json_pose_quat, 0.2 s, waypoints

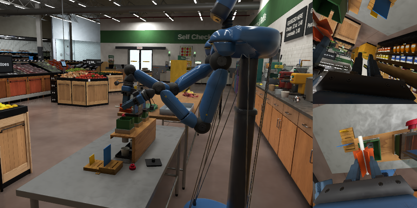R 632 94 356, 10 10 -99, -10 -99 -11, 30. L 599 233 377, 86 8 -50, -16 98 -12, 18. Base. Camera 238 1520 634, 13 -97 -18, -99 -14 3
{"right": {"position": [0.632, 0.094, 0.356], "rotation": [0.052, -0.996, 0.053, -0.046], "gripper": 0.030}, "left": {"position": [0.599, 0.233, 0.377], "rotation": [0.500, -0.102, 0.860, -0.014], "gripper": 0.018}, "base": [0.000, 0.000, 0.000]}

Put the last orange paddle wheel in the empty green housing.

{"right": {"position": [0.637, 0.083, 0.337], "rotation": [0.010, -0.998, 0.054, -0.011], "gripper": 0.000}}
